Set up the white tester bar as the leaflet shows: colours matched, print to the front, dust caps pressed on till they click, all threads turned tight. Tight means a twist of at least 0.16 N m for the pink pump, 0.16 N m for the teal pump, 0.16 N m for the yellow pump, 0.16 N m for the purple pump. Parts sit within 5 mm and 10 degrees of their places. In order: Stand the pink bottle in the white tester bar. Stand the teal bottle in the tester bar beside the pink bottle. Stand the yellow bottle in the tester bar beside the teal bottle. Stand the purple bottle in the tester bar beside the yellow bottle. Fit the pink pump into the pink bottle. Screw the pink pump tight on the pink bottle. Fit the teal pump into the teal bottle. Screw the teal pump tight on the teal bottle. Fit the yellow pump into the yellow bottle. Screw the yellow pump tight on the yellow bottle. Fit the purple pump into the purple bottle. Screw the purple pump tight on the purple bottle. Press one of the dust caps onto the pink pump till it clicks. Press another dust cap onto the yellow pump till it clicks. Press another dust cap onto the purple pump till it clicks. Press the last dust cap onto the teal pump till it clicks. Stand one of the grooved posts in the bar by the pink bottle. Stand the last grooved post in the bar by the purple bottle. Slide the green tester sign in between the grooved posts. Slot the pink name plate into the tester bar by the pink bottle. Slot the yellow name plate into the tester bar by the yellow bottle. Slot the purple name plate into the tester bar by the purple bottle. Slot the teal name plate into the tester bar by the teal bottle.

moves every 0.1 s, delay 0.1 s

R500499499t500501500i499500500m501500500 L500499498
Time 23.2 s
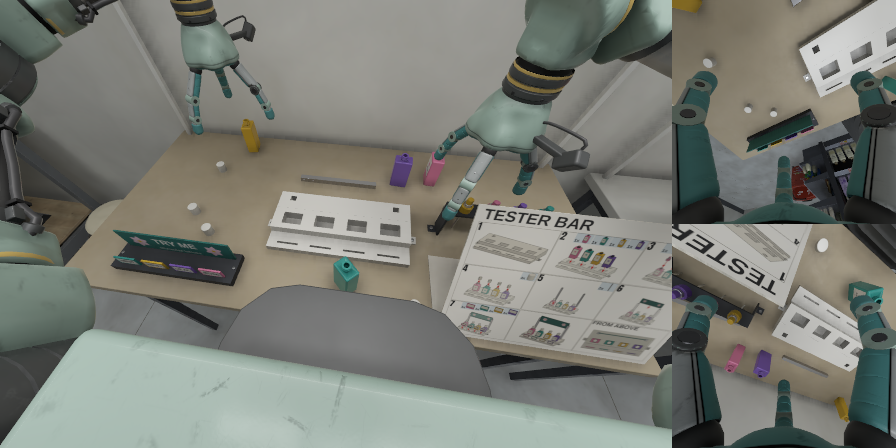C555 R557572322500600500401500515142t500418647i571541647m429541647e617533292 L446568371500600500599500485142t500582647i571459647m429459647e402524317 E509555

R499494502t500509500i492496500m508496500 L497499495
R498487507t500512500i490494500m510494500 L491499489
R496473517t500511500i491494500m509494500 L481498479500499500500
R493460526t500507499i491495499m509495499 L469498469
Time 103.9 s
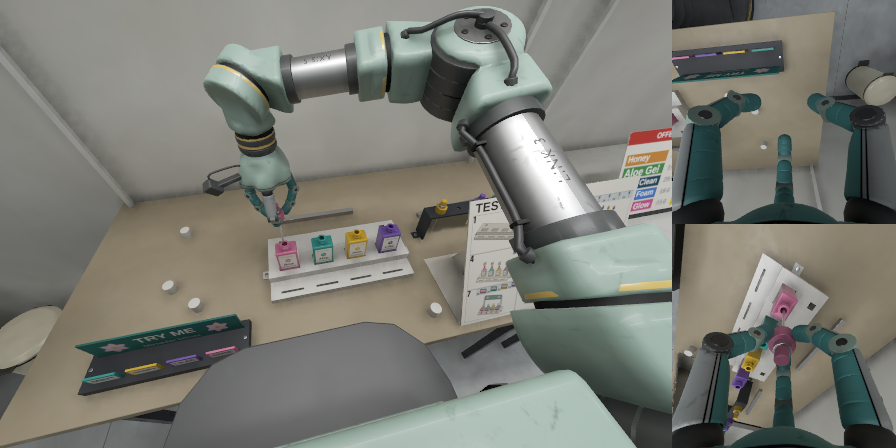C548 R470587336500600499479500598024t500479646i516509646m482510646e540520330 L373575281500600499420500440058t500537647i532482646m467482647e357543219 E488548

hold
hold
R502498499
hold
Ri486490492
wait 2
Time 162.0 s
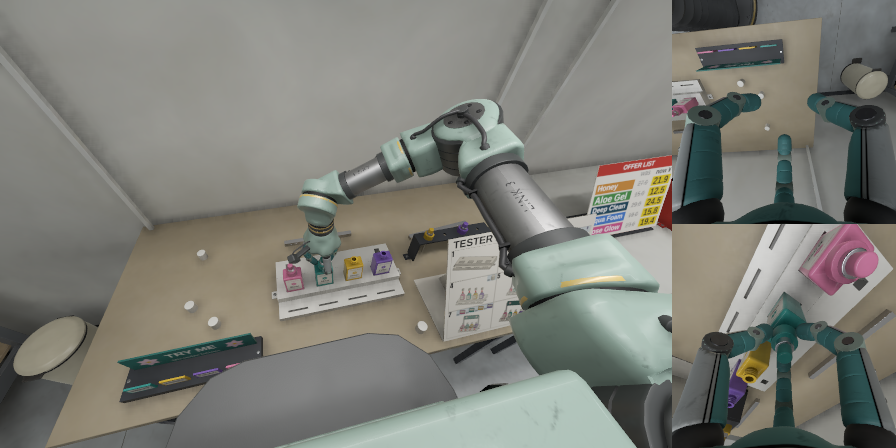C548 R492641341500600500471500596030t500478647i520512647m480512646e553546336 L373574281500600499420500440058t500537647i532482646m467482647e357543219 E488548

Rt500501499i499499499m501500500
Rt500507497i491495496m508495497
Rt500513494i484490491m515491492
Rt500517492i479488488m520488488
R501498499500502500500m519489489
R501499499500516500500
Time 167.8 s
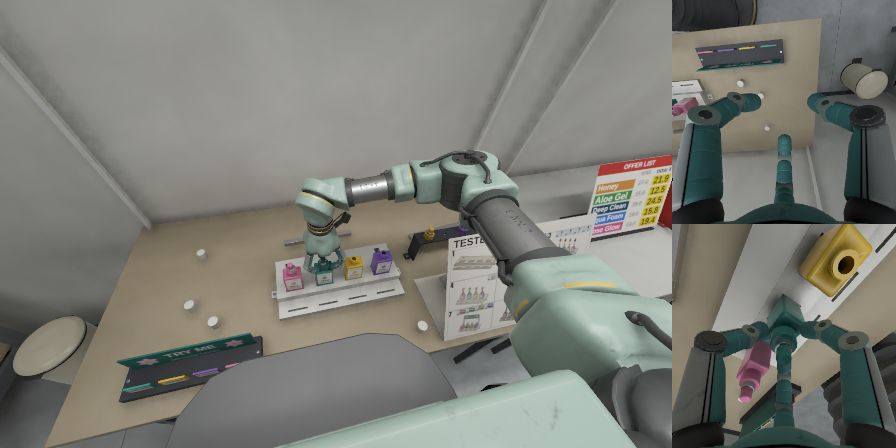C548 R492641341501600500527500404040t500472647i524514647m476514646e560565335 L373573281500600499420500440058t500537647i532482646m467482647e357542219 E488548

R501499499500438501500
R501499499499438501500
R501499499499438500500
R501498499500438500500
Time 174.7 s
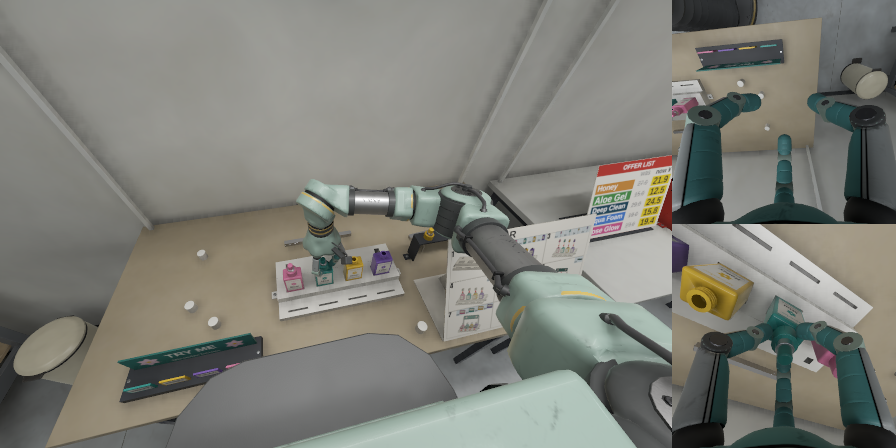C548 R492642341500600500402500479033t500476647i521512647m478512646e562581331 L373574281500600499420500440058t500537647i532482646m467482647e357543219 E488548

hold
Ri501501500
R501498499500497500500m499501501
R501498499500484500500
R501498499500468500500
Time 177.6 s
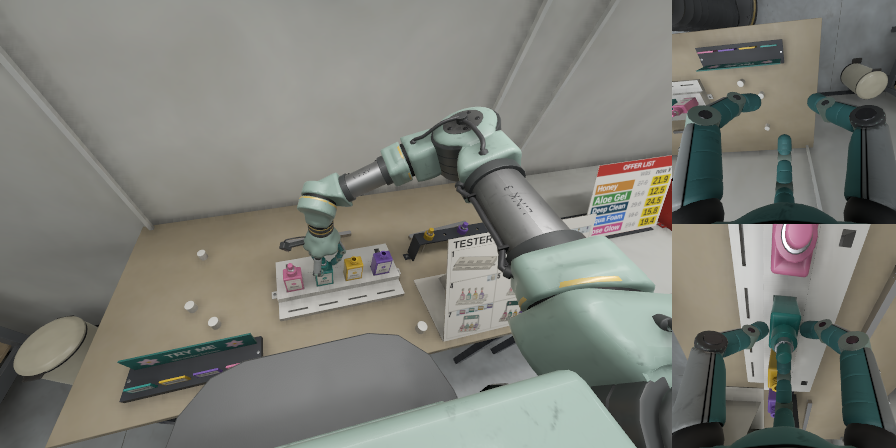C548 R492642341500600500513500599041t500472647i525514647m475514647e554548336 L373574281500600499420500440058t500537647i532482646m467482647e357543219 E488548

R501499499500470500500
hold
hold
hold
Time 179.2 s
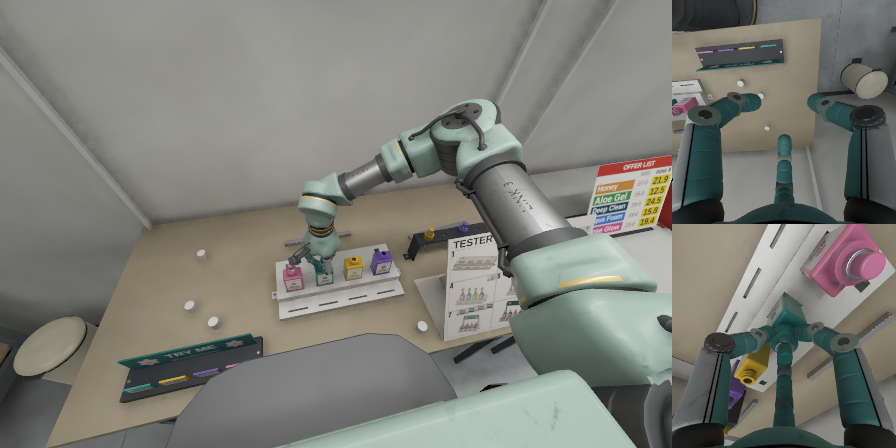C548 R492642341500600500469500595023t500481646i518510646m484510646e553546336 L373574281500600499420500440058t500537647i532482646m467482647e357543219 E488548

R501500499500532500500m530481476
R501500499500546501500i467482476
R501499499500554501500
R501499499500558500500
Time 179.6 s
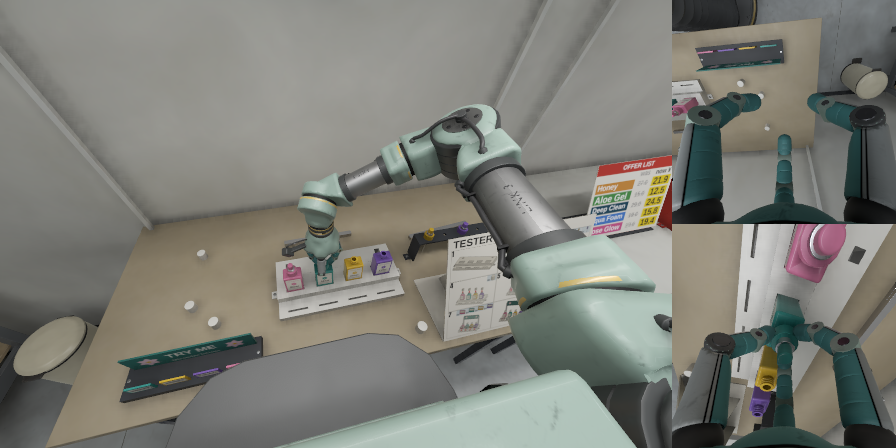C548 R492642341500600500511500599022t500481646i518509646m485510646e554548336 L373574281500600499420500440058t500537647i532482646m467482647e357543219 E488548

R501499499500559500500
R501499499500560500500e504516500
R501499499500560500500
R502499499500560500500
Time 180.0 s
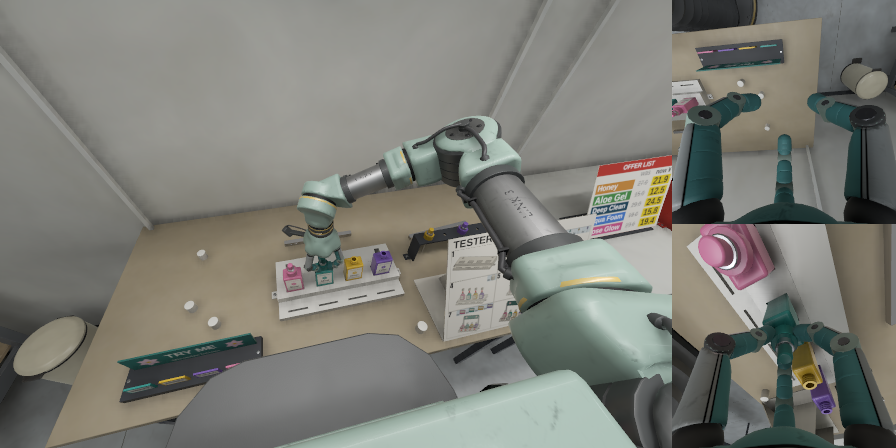C548 R492642341500600500576500564022t500481646i518509646m485510646e556552336 L373574281500600499420500440058t500537647i532482646m467482647e357542219 E488548

R502499499501559500500
R501499499501559500500
R501499499500560500500
R501499500500560500500
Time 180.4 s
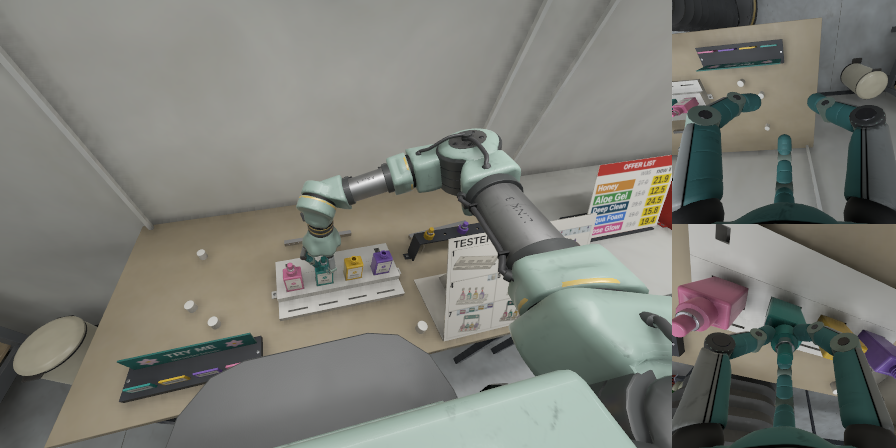C548 R492642341500600500600500494022t500481646i518509646m485510646e558557336 L373573281500600499420500440058t500537647i532482646m467482647e357542219 E488548

R501499500500560500500
R501500499501559500500
R501499499501560500500
R502499499500560500500i466483476m529480477
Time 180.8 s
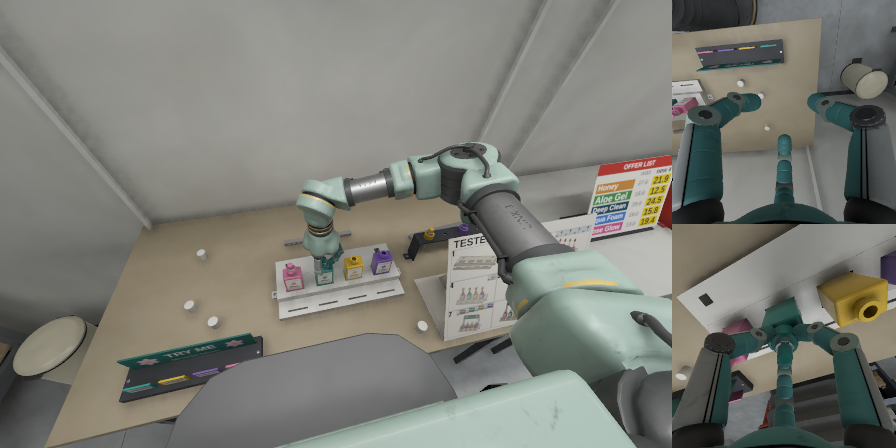C548 R492642341500600500568500426022t500481646i518509646m485510646e559562335 L373574281500600499420500440058t500537647i532482646m467482647e357542219 E488548

R502499499500560500500
R502500499500559500500
R501499499500559500500
R501499499500559500500
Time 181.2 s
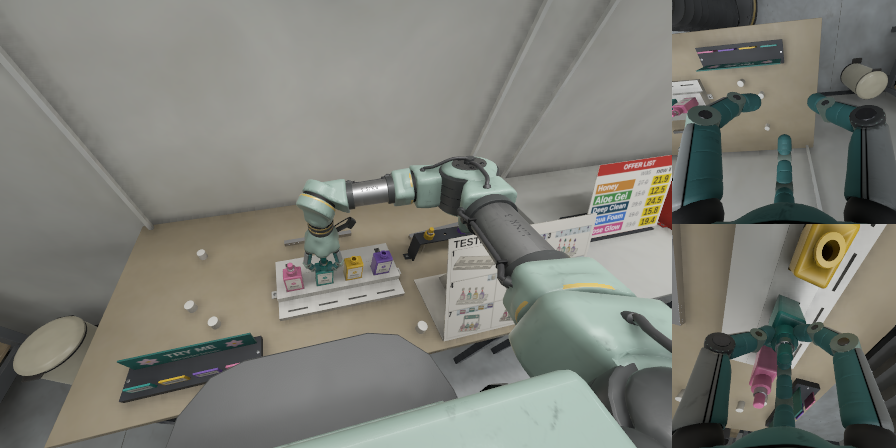C548 R492642341500600500498500400022t500481646i518510646m484509646e561568334 L373574281500600499420500440058t500537647i532482646m467482647e357542219 E488548

R501499499500559500500
R501499499500554500500
R501499499500548500500
R501499499500535499500
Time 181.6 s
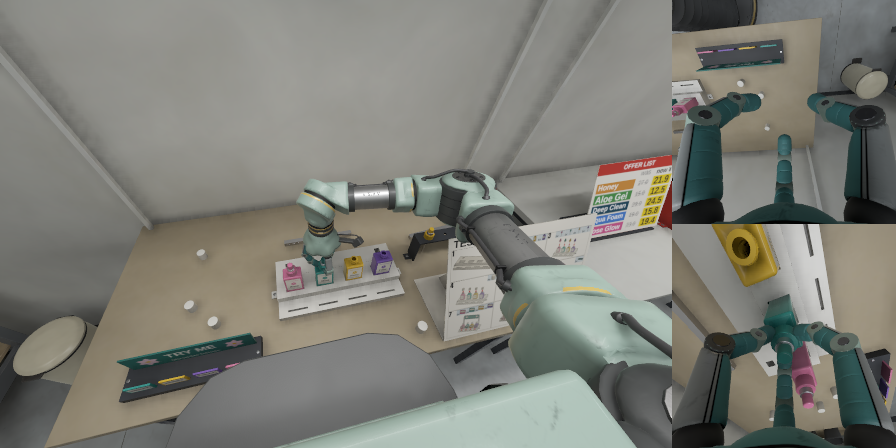C548 R492642341500600499432499427022t500481646i518509646m485510646e562574333 L373574281500600499420500440058t500537647i532482646m467482647e357542219 E488548

R502499499500524499500
R501499498500518500500t501525486i464487476m526477478
R502499498501518500500
R502499498501519500500
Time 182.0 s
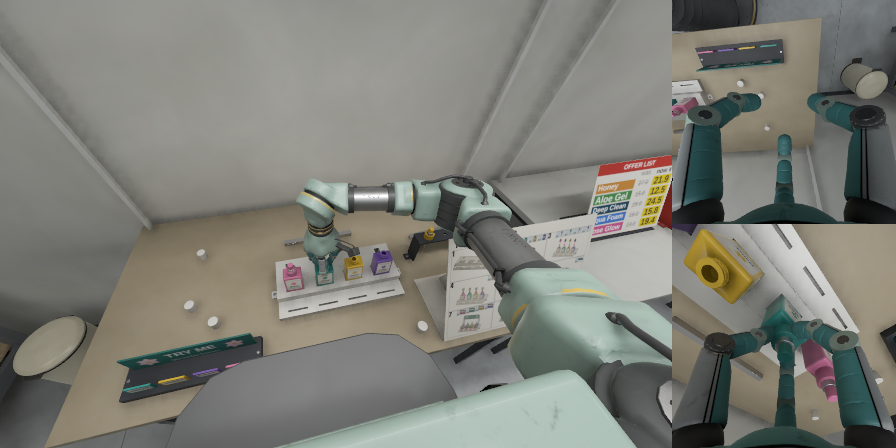C548 R492642341500600499412500452022t500481646i520506646m487512645e562578332 L373574281500600499420500440058t500537647i532482646m467482647e357542219 E488548

R502499499500519500500t501525485i462489475m524475478
R501499499500517500500
R501499499500515500500
R501499499500510500500t501525486i461491475m523473478
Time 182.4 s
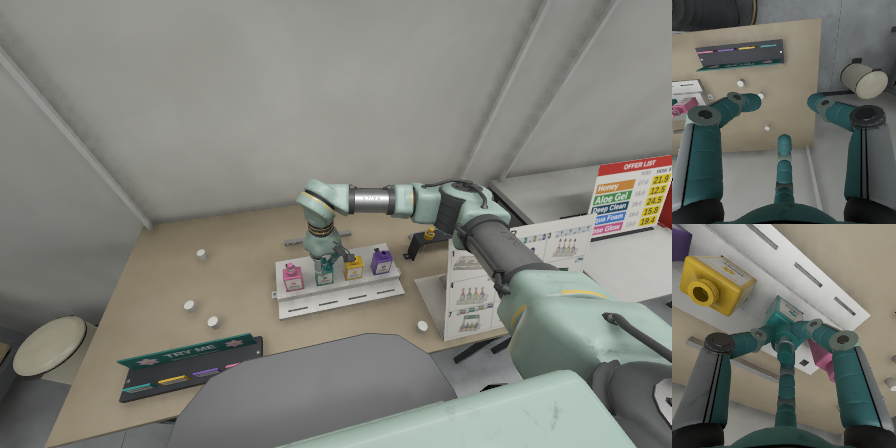C548 R492642341500600499404500472023t500481645i520506646m488513645e562580331 L373574281500600499420500440058t500537647i532482646m467482647e357542219 E488548

hold
Rt501525486i460493475m521470478
Rt501525486i460494475
Rt501525486m521469478
Rt501519490i467492481m519476483
Rt500507497i489497496m507492496
Rt500499500i500501500m499500500
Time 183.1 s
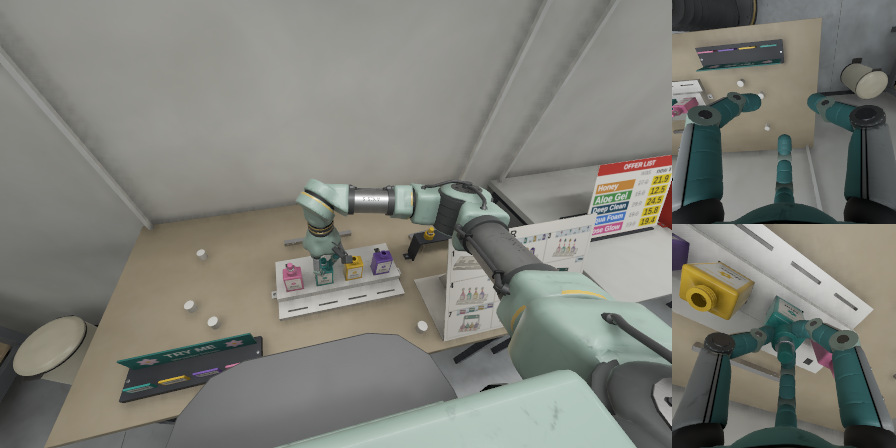C548 R492642341500600499403500477023t500481646i521505646m488513645e562580331 L373574281500600499420500440058t500537647i532482646m467482647e357542219 E488548

Rt500498500i501502500m498501500
Rt500497500i501502500m496501500
Rt500497500i502503500m496501500
Rt500492500i505506500m489502500
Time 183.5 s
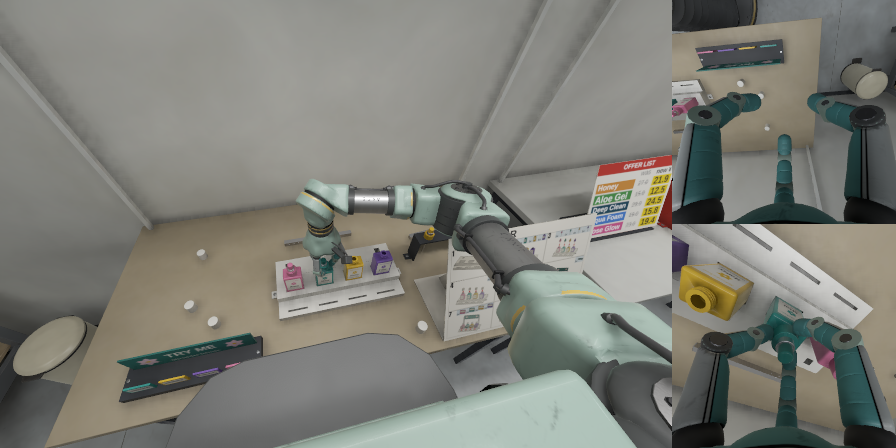C548 R492642341500600499402500478029t500478646i523506646m486516646e562580331 L373574281500600499420500440058t500537647i532482646m467482647e357542219 E488548

Rt500494501i503507500m490500501
hold
Rt500499500i500503500
Rt500499500i500502500m498499500
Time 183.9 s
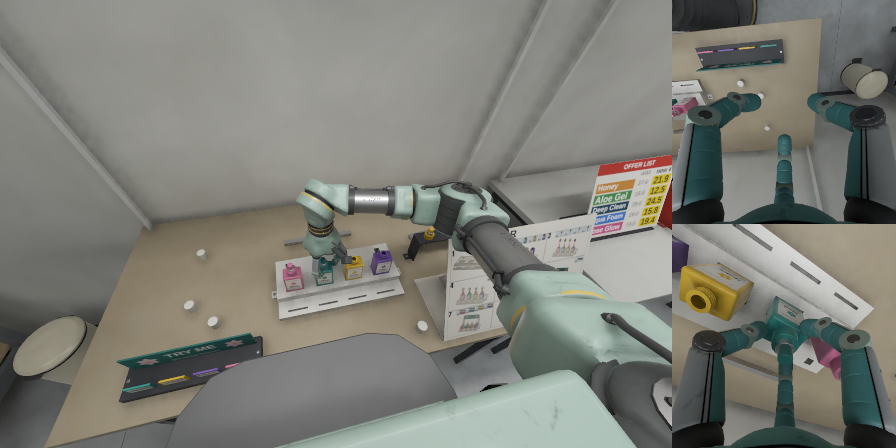C548 R492642341500600499402500479042t500471647i526513646m476516646e562580331 L373574281500600499420500440058t500537647i532482646m467482647e357542219 E488548

hold
hold
R501492499t500499500i501501500m499500500
R501485499
R501472499t500499500
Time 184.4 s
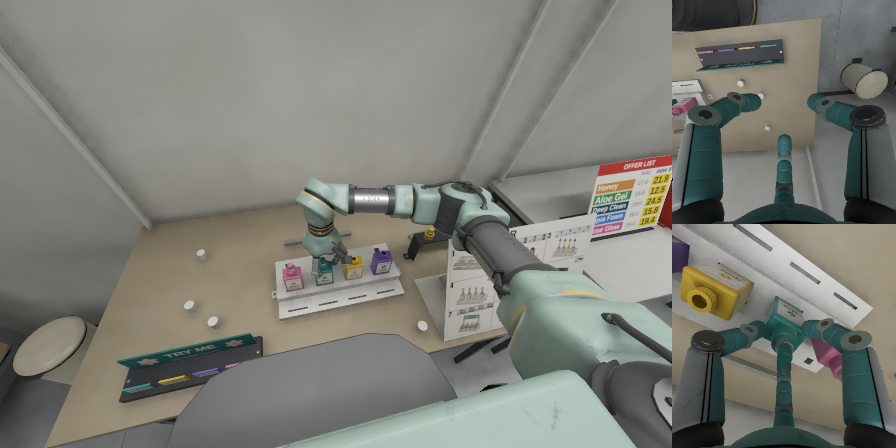C548 R492641341500600499402500479045t500470647i527515647m474515646e562580331 L373574281500600499420500440058t500537647i532482646m467482647e357542219 E488548

R502463499500499500500
R506462500500496500500
R511469503500492500500
R519479506500489500500
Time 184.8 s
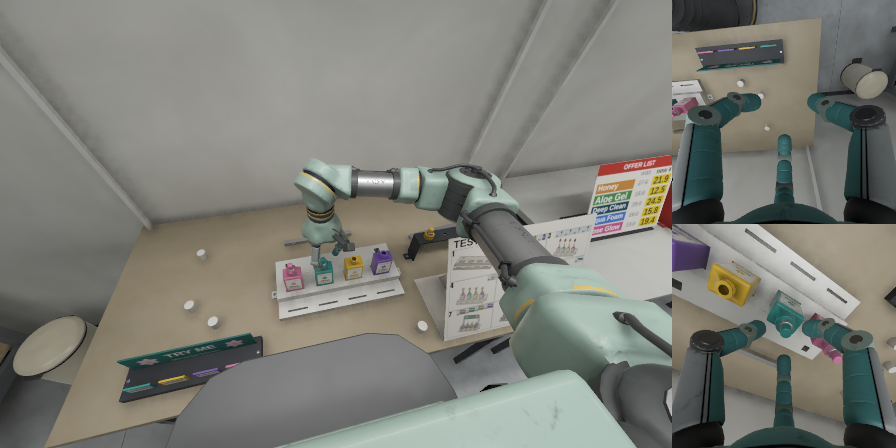C548 R493630341500600500403500477046t500469647i527515647m474515646e563573333 L373574281500600499420500440058t500537647i532482646m467482647e357542219 E488548

R528487509500486500500
R540494513500479500500
R550497517500471500500
R559499520500463500500
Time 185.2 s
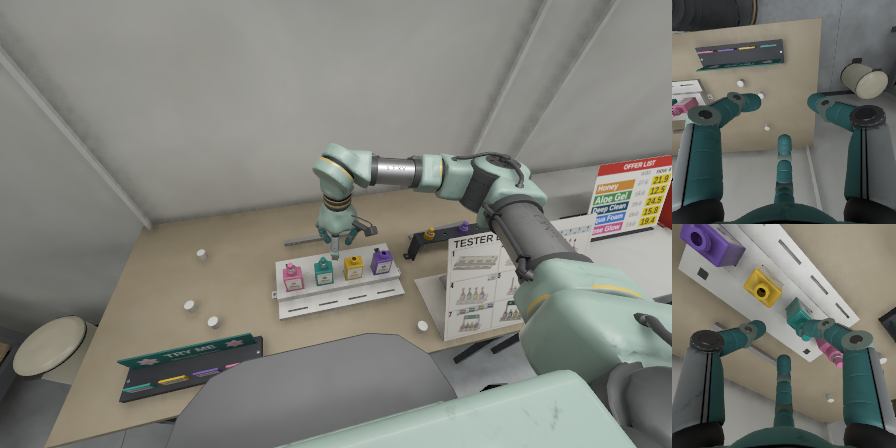C548 R504625345500600500410500455046t500469647i527515647m474515646e572567333 L373574281500600499420500440058t500537647i532482646m467482647e357542219 E488548

R563498521500457500500
R564499521500453500500
R562498521500452500500
R561499521499452500500
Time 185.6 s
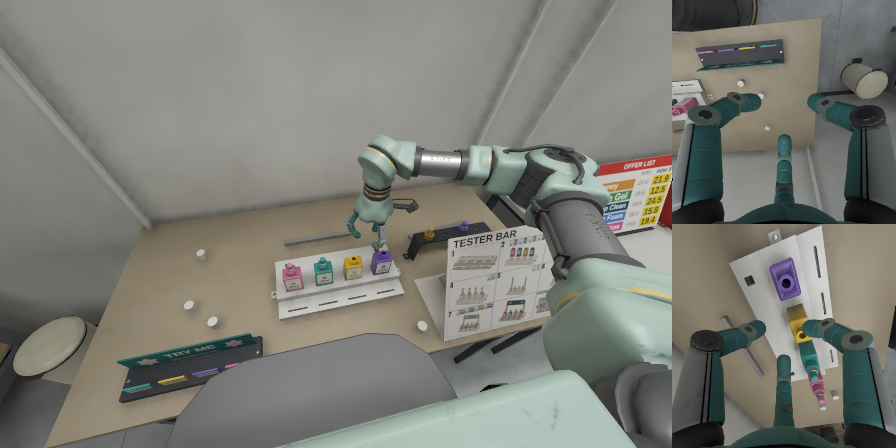C548 R526625354500600500447500415046t500469647i527515647m474515646e590560328 L373573281500600499420500440058t500537647i532482646m467482647e357543219 E488548

R560499521500452500500
R561499521500452500500
R562499521500453500500
R564498522500454500500
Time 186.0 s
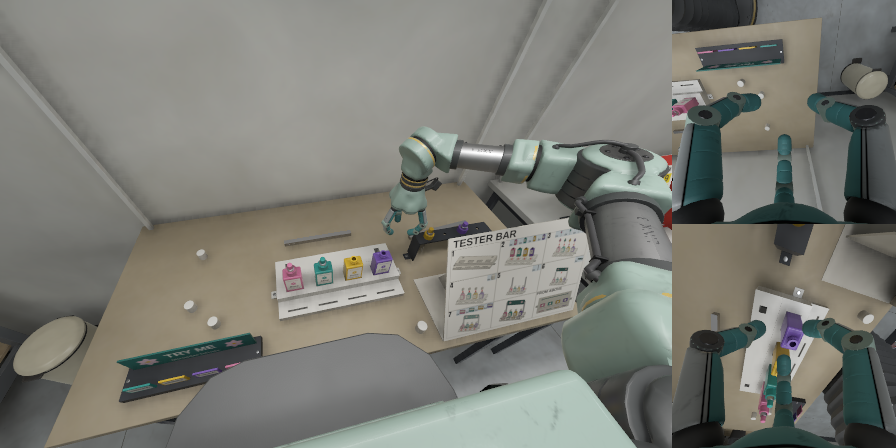C548 R549625362500600500505500400046t500469647i527515647m474515646e603555321 L373574281500600499420500440058t500537647i532482646m467482647e357543219 E488548

R564499522501457500500
R556500519501465500500
R545503515501474499500
R528512509500481499500
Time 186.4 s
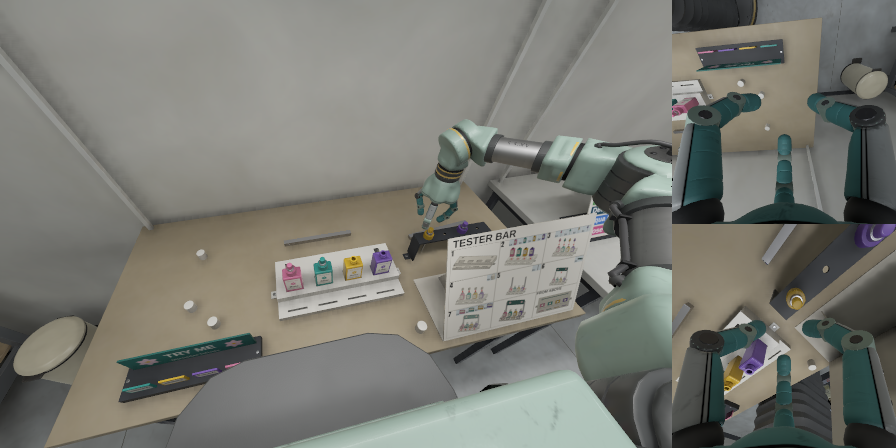C548 R570625370500600500553500415046t500469647i527516647m474515646e612552315 L373573281500600499420500440058t500537647i532482646m467482647e356543219 E488548

R515522504500485499500
R505526501500491500500
R501523500
R501514499501499500500
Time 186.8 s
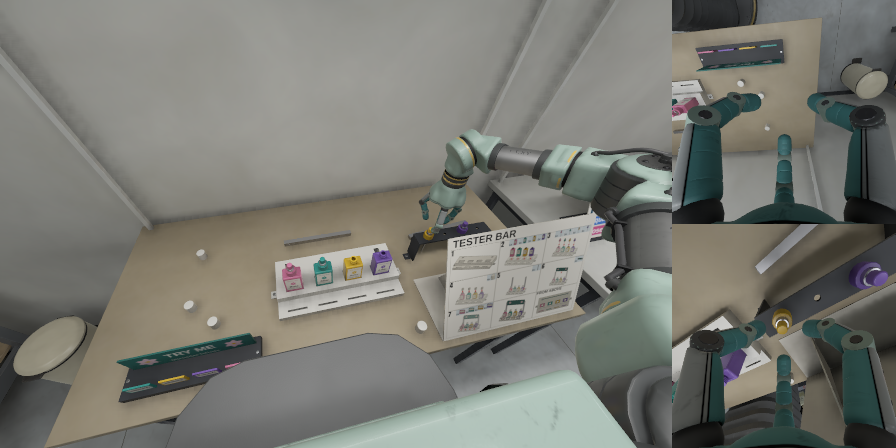C548 R576633372500600500567499426046t500469647i527516647m474515646e613555314 L373574281500600499420500440058t500537647i532482646m467482647e356542219 E488548

hold
hold
R500498498500500500500
hold
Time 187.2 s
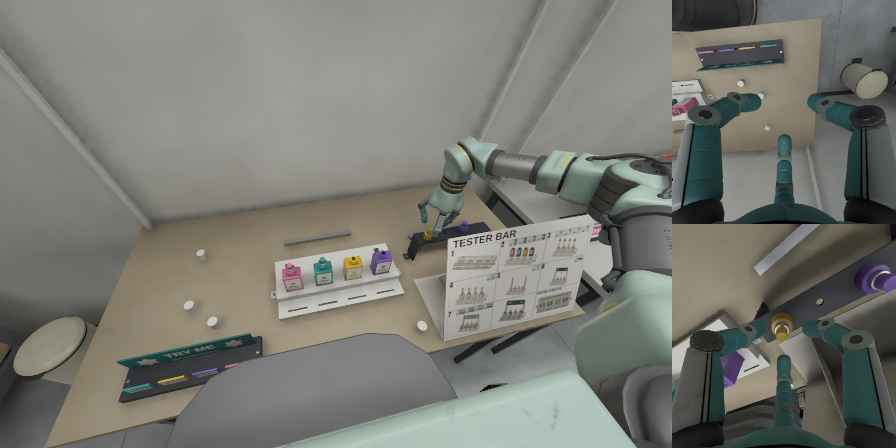C548 R576636372501600500567500426046t500469647i527516647m474515646e612557314 L373573281500600499420500440058t500537647i532482646m467482647e356543219 E488548

R500499499
R499504499
R498511498
R498518498
R499522498
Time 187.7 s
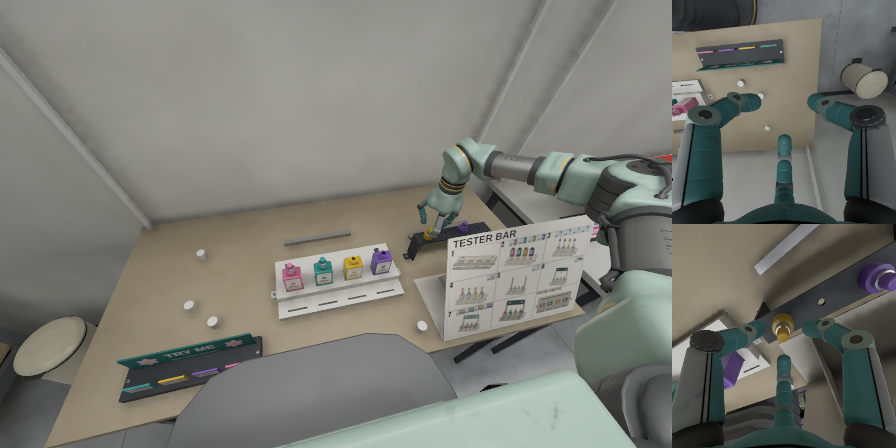C548 R576637372501600500567500426046t500469647i527516647m474515646e612557315 L373573281500600499420500440058t500537647i532482646m467482647e356543219 E488548

R500519499500500501500
R501514499
R501506499
hold
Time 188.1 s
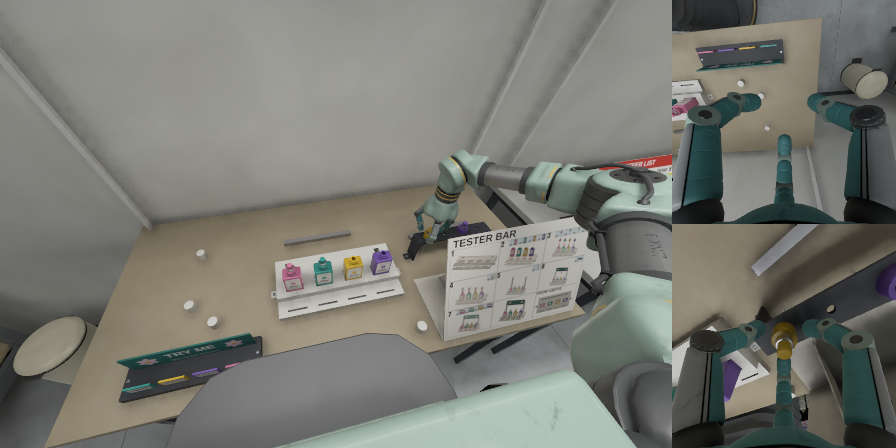C548 R576645372500600500567500426046t500469647i527516647m474515646e611561315 L373573281500600499420500440058t500537647i532482646m467482647e356543219 E488548

R500499499
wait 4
R500499498
hold
hold
hold
Rt500504500i496498500m503498500
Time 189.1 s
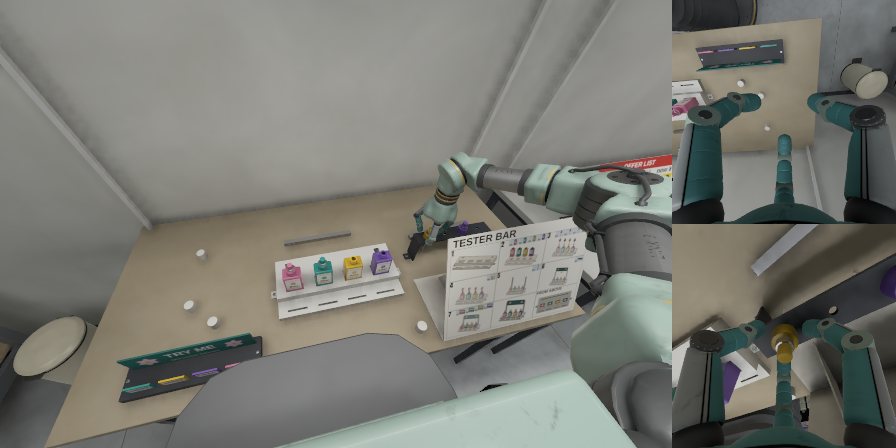C548 R575646372500600500567500426046t500469647i527516647m474515646e611562315 L373573281500600499420500440058t500537647i532482646m467482647e356543219 E488548

Rt500505500m504498500
Rt500505500i496498500m504498500
Rt500505500i496498500m504498500
Rt500505500i496498500m504498500
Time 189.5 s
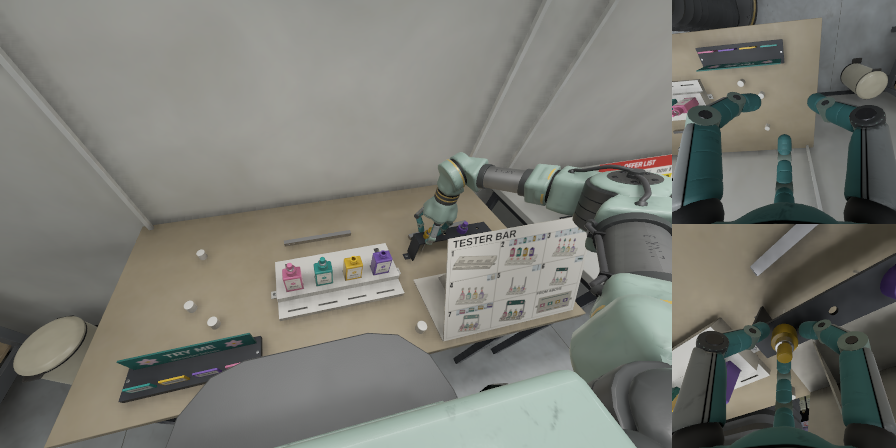C548 R575646372500600500567500426037t500474647i523513647m477513646e611562315 L373573281500600499420500440058t500537647i532482646m467482647e356543219 E488548

Rt500505500i496497500m504498500
Rt500505500i496497500m504498500
Rt500501500i499500500m504498500
Rt500499500m501499500
R500499499t500506498i493495497m506497498
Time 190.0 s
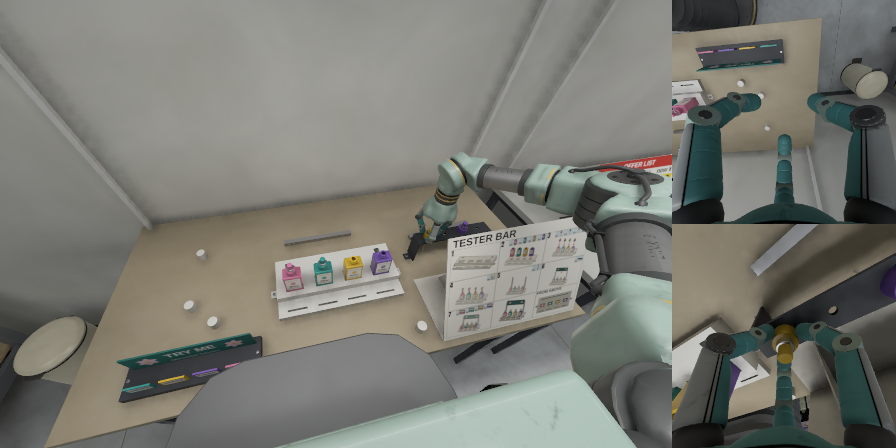C548 R575646372500600500567500426028t500479647i520512647m482511647e611562315 L373573281500600499420500440058t500537647i532482646m467482647e356543219 E488548

Rt500511496i487492494m510494495
Rt500509496i489493495
R501498499t500509496i488492494m511494494
R501492499
R501484499
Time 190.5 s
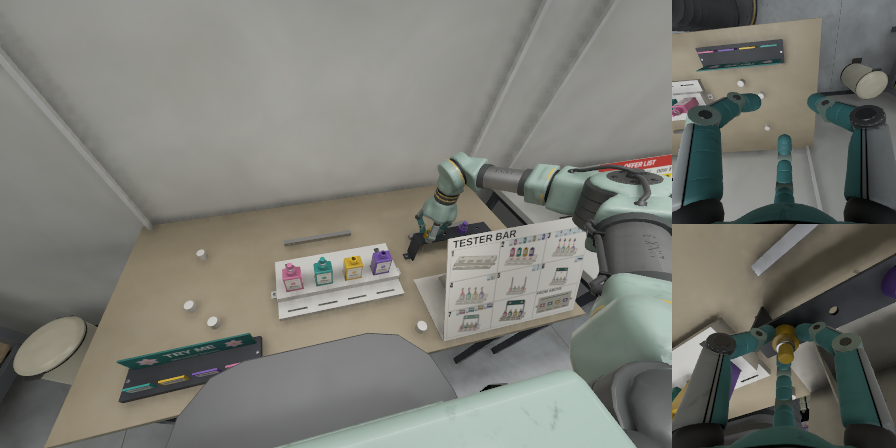C548 R575646372500600500567500426025t500481646i519511647m483510646e611562315 L373573281500600499420500440058t500537647i532482646m467482647e356543219 E488548

R500468499m510495495
R500454499
R500441499
R500437499500499500500
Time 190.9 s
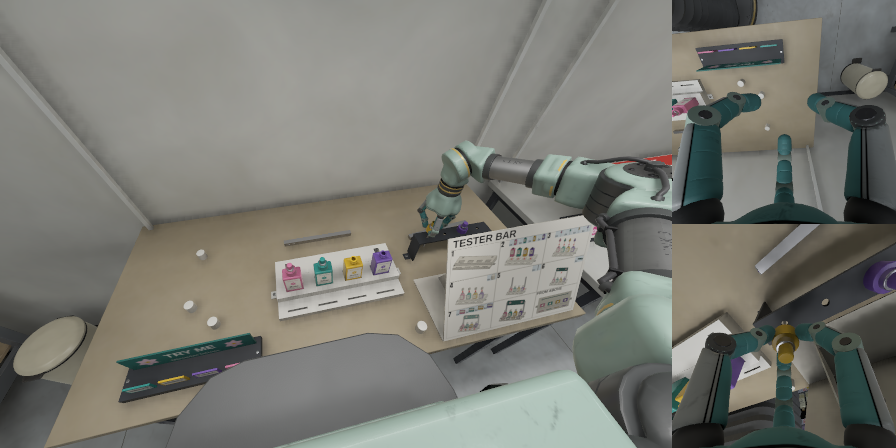C548 R575636372500600500567500426025t500481646i519511647m483510646e612557314 L373573281500600499420500440058t500537647i532482646m467482647e356543219 E488548

R497444497500492500500t500510496i487492493
R494455496499485500500t500511495i485491492m512494494
R489467494499479500500t500512495i484490492m514493493
R484475493500477500500t500509496i488492494m510495495
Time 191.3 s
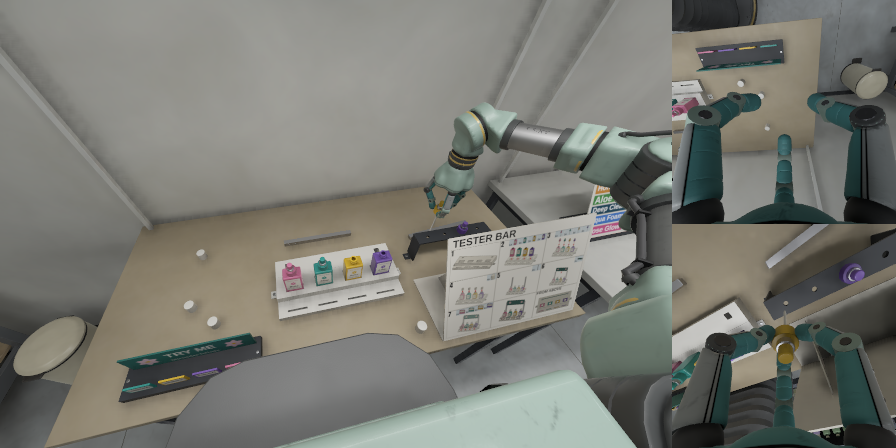C548 R574615371500600500573500432025t500481646i519511646m483510646e614547313 L373573281500600499420500440058t500537647i532482646m467482647e356543219 E488548

R479482491500476500500
R476488489500474500500
R471493486499468500500
R467496484500462500500
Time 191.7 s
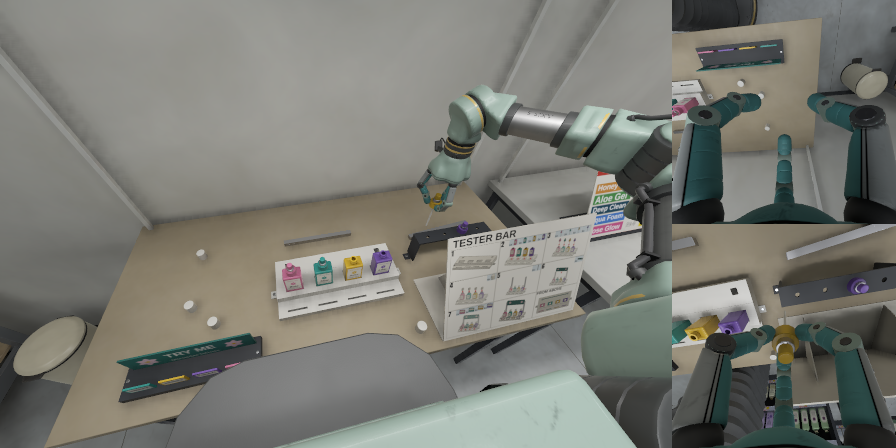C548 R567608368500600500591500458025t500481646i519511646m483510646e612542314 L373573281500600499420500440058t500537647i532482646m467482647e356543219 E488548

R464498484500457500500
R464498484500454500500i487491494m511495495
R464499483500453500500t500511495i485490493m513494494
R464499483500453500500t500512495i484490492m514493493
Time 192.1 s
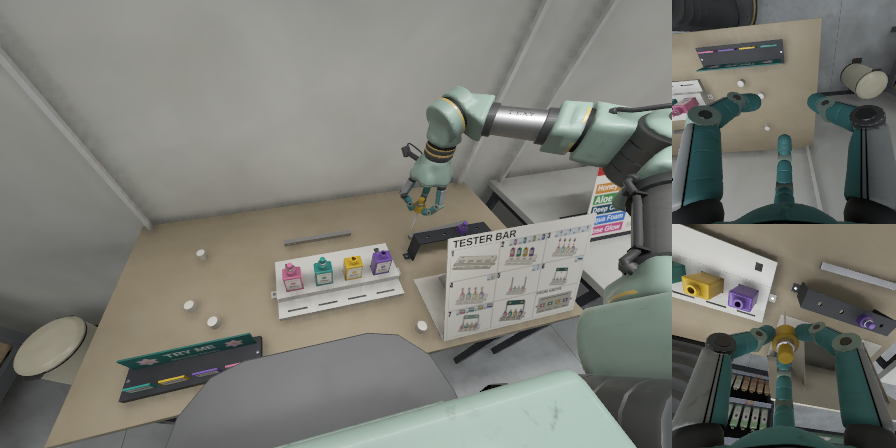C548 R554607363500600500600500509025t500481646i519511646m483510646e608540317 L373573281500600499420500440058t500537647i532482646m467482647e356543219 E488548

R464499483500453501500t500513494i483489491m515492492
R464499484499453501500
R464499484499453501500
R463499483500453500500
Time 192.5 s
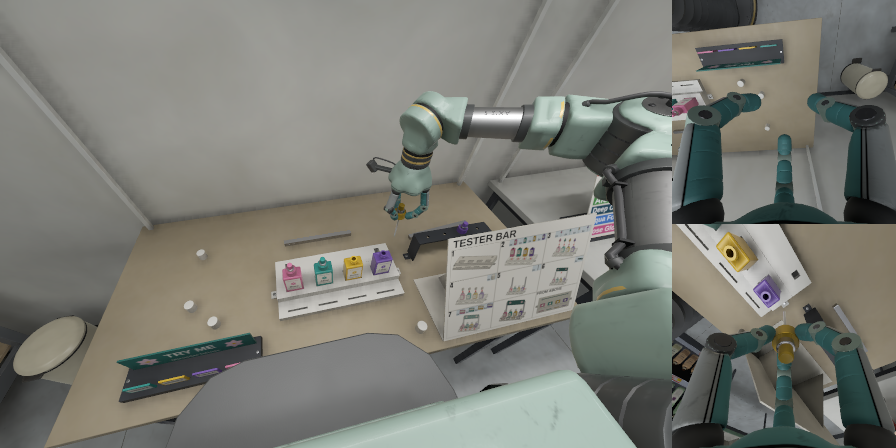C548 R541607357500600500576500565024t500481646i519511647m483510646e601538322 L373574281500600499420500440058t500537647i532482646m467482647e357543219 E488548

R461498482500452500500
R459498481500453500500
R459499481500457501500
R462501482500463501500
